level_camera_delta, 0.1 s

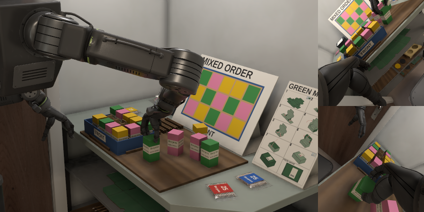R -23 588 1384, 0 100 -1, -57 0 82, 38, tips 13 14 104, 20 64 105, 5 64 105, -8 34 53, -18 33 48. L -352 625 1467, -6 100 -5, -88 -8 -48, 81, tips 13 10 103, 18 -89 104, 3 -90 105, -11 -90 102, -24 -88 86. Base. Camera 678, 0 33 94, 100 0 0

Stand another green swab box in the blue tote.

R500477500500500500485t500506499i500497499m500496499r500500498l501500498 L500500500500500500500 B500500500
